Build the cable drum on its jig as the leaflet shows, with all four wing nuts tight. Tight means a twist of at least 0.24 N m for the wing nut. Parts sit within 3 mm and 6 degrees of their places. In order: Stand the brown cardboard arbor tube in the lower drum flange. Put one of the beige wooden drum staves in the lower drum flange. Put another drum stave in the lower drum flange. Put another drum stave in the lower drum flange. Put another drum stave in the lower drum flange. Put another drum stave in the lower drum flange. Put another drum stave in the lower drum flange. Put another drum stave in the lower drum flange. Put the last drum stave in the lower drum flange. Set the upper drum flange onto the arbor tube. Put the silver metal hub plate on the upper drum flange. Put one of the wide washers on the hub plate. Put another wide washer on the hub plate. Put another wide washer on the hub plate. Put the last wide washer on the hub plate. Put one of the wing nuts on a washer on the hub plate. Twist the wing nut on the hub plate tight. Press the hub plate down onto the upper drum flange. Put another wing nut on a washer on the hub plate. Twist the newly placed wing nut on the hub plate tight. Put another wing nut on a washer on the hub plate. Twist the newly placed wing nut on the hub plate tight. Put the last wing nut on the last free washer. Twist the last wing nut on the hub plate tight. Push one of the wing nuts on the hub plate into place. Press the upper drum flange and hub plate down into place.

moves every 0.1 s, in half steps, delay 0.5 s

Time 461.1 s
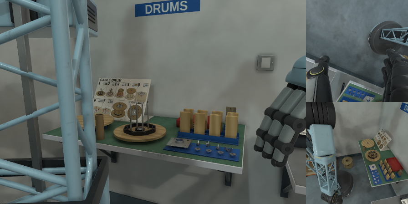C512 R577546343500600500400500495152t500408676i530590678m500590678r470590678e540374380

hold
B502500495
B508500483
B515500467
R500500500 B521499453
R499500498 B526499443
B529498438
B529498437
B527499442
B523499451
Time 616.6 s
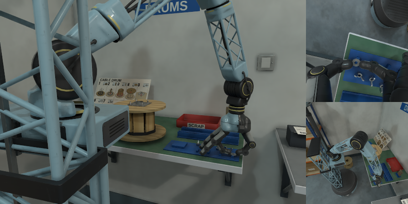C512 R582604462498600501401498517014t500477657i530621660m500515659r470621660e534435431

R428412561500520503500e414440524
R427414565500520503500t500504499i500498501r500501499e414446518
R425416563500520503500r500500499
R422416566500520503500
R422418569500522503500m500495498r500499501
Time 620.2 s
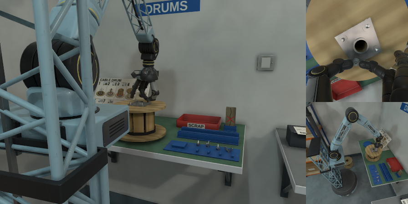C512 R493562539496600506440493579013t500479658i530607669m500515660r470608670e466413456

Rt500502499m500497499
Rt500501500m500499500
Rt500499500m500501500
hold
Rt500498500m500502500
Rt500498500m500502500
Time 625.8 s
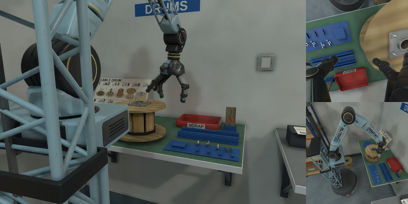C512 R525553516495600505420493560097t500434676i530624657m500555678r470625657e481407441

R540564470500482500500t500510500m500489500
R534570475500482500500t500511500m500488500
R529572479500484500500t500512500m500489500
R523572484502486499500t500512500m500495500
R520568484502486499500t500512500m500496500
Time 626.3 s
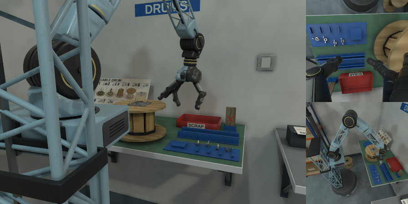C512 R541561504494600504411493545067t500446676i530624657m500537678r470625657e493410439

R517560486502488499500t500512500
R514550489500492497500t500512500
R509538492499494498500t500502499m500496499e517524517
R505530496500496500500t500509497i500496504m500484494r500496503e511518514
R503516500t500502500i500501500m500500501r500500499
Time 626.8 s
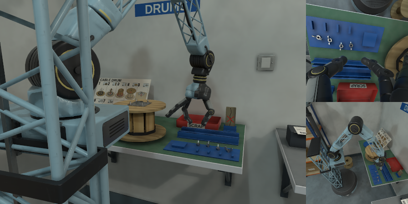C512 R550580497493600502405493530037t500462676i530624657m500521678r470625657e507420442

Rt500503501m500505502r500501499
Rt500502502
hold
R500502500t500501500m500498500
R500516500t500504500m500495500
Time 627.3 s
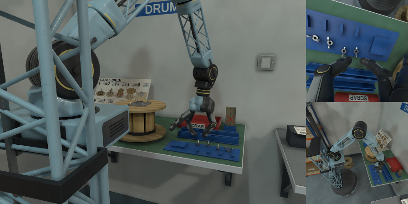C512 R554592495493600501403493523021t500473676i530624657m500518677r470624657e515428446

R498530501t500506500m500495500
R498532501m500495500
R500526500t500506500m500495500
R500514500t500506500m500495500
R500504500t500506500m500494500
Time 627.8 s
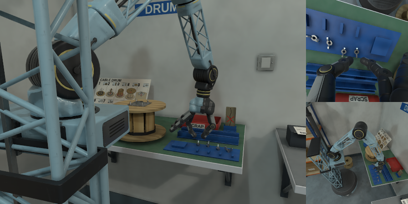C512 R554593495493600502403493523017t500478676i530624658m500519678r470625657e515428446

Rt500501499m500499499
Rt500504497i500499500m500492496r500498502
Rt500509496i500496503m500486493r500493506
Rt500512495i500493506m500482492r500493506
Ri500493505r500492506
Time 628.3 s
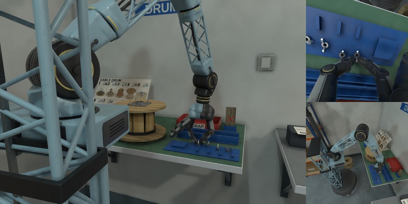C512 R554600495493600502403493523002t500485676i530624658m500511678r470624657e518433449

Ri500494504r500492506
R500494500i500495504r500492506
R500486500500498500500i500492505r500492505
R500466500r500492505
R500444500500494500500r500492505
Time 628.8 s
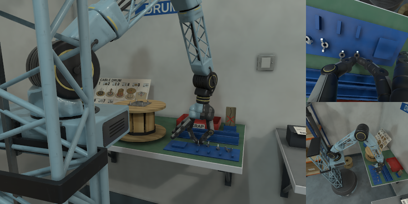C512 R554600495493600502403493523000t500487676i530618663m500509678r470621661e518433449

R500414500500484500500i500495502r500492505
R500388500500474500500
R500372500500466500500i500495502e454436447
R497370503498462501500i500494503e453440448
R482372510498458501500e452446451
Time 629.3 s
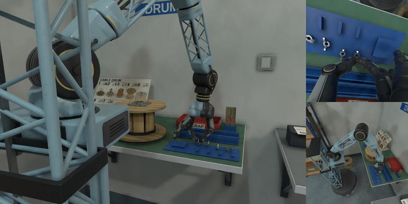C512 R554597495493600502403493522000t500487676i530606671m500509678r470607670e516430447

R463382518498454501500e449450456
R429408530498452501500e446460472
R400440542498452501500
R386472549498456501500
R378490550498460501500
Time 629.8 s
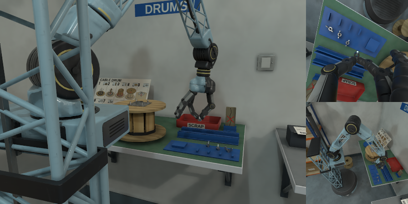C512 R554570495494600501400494500000t500487676i530599674m500509678r470599675e506414434

R377500551498462501500
R377500551501462502500
R378500550501462502500
R378500550500462503500
R377500551498462501500
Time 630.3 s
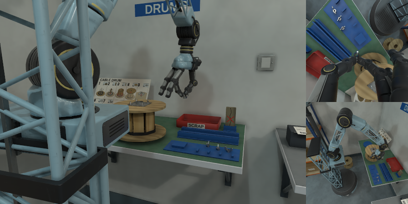C512 R533546504494600497411494455000t500487676i530595676m500509678r470599675e492404428

R378500550500462500500
R383500546501464502500e468508534
R393504543501468502500
R424512531501476502500
R456518518501486502500
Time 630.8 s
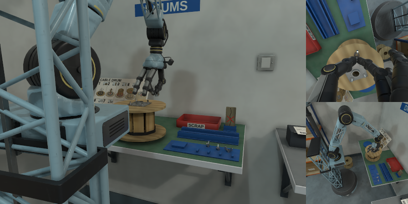C512 R499546517495600495433493426000t500487676i530595676m500509678r470599675e483404433

R482512507
hold
R500500500
hold
R503502500
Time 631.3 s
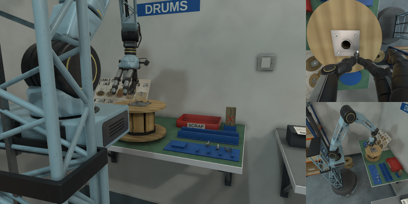C512 R472546529497600494458493410000t500487676i530595676m500509678r470599675e476406443

R503514500502500499500
R502526499
R502528499502500499500
R502522499
R500518500503500500500
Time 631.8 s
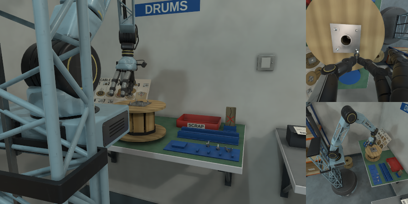C512 R468548530497600494461493408000t500487676i530595676m500509678r470599675e476407444

R500516500
R500514500
R500512500
hold
hold
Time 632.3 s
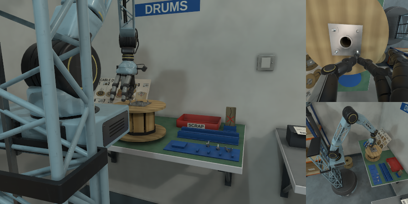C512 R469554530498600495461495408000t500487676i530595676m500509678r470599675e476409447

R502500499
hold
Rt500508497m500487494
Rt500503499m500496498
Rt500499500m500501500
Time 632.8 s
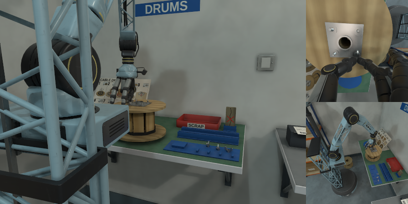C512 R468558530497600496461495408000t500487676i530595676m500509678r470599675e477410448

hold
Rt500499500
Rm500501500
Rt500497500m500503500
Rt500493500i500510495m500508500r500508495
Rt500489500i500517491m500510500r500515491
Rt500488500i500522486m500511500r500515490
Rt500488500m500511500r500513491
Rt500491500i500512491m500510500r500510492
Ri500507494r500511491
Ri500505496m500503500
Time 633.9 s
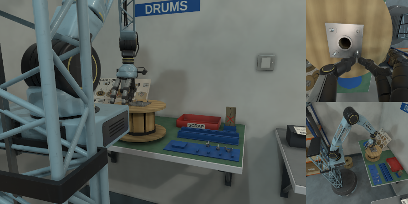C512 R469558530497600496461495408005t500484676i530596676m500513678r470599675e477410448

R502498499497500500500
R508492494490500503500
R516484487482500507500
R521484478478500508500
R522490470479500509500
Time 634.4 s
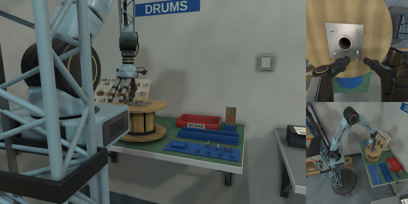C512 R469558530497600496461495408038t500468676i530622659m500530678r470621661e477410448

R514496463487504506500
R504500461496510501500
R487500465500512500500
R472500472498512501500t500502499
R461500488498512501500t500503499
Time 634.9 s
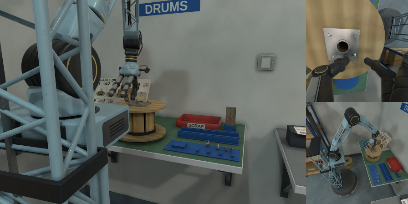C512 R471555527494599485462484409040t500467676i530624657m500530678r470625657e480412449

R457500501500512500500t500504499
R461502519500512500500t500504499
R471502534500510500500
R491502543498510501500
R507502541498512501500
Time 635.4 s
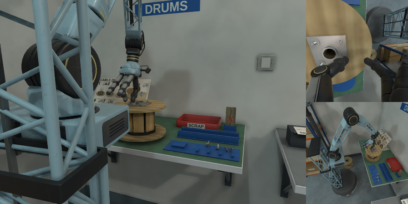C512 R471554519490598481456478413042t500465676i530624657m500530678r470625657e481410446

R524502532500512500500t500497501
R534502519502512499500t500495502
R537502501501512502500t500494502
R537502485501512502500t500493502
R526502471500512500500t500493502e499486480
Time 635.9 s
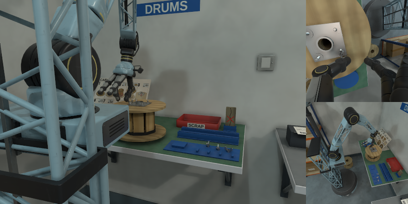C512 R463554523488597481445478419036t500471675i530624657m500530678r470625657e478411450

R511502463499512498500t500494501
R488500463500512500500
R475500469500512500500
R465500485500512500500t500502500
R459500500500512500500t500504500
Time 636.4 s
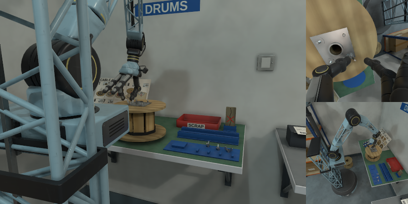C512 R470554527485597483437477426038t500469675i530624657m500530678r470625657e481413450

R463502518500512500500t500506499
R469500535500510500500t500506499
R484500544498510501500t500506499
R503502544501510502500
R522502536501512502500
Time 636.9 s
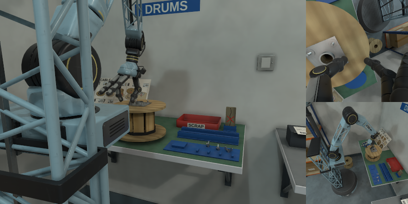C512 R467555519484598485428478434046t500461677i530624657m500530678r470625657e478408445

R533502525500512500500
R539502507500510500500t500496501
R538502490501512502500t500494501
R530500473500512500500t500492501
R517502463500512500500t500492501
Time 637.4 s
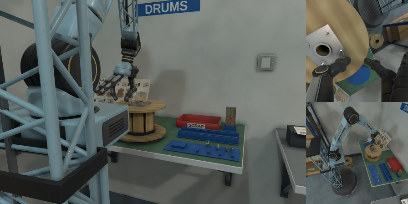C512 R461555525483597486422478442036t500470675i530624657m500530678r470625657e476411450

R494502464500512500500t500494501
R478500469500512500500
R465500482500512500500
R459500497500512500500t500502500
R463500518500512500500t500504500
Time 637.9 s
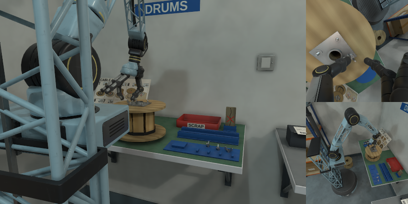C512 R469555528480597489416477451036t500471675i530624657m500530678r470625657e479411449

R471502531498512501500t500506500
R484502544500510500500t500506499
R502502547500510500500t500505499
R520500538501510502500
R534502526501512502500
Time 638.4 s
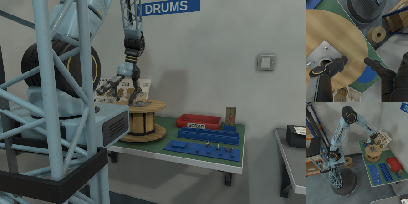C512 R465555521480598491411478461046t500461677i530624657m500530678r470625657e476407444

R540502511503512500500t500497501e506504501
R539502494502512499500t500495501e504496492
R528500477500512500500t500493502
R522500467500510500500t500491502
R522502470501498492500t500489503
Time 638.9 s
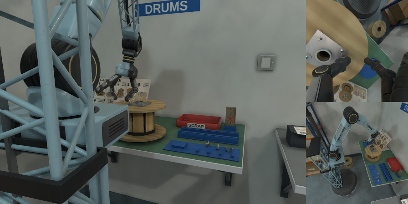C512 R461555530479597493406478473036t500471675i530624657m500530678r470625657e475410449

R521506478500486484500t500487503
R520508496502480480500t500484504
R522506505504480479500t500481504
R519506505503488485500t500480504
R502502506t500498500
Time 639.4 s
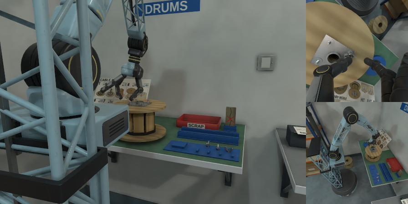C512 R468555529478597497404478482032t500475674i530624657m500530678r470625657e476409447

Rt500506499
hold
R500498500500496500500t500505499
R499498498500474500500
R500498497500456500500
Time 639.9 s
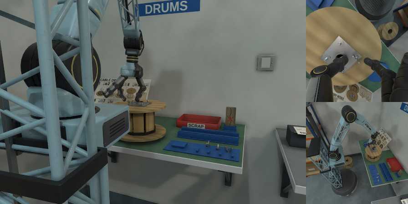C512 R472556528493600498406492467046t500461677i530624657m500530678r470625657e471407446

R502500499500468500500
R501500502500488500500
hold
R500500500
Rt500512500m500491500
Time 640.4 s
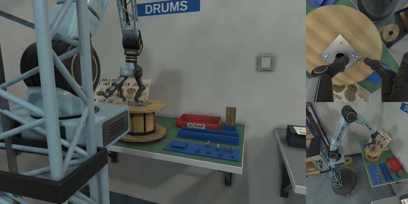C512 R471556529494600497409493459041t500466676i530624657m500530678r470625657e471408447

Rt500515500m500492501
Rm500492501
Rm500492500
hold
Rt500501500m500496499
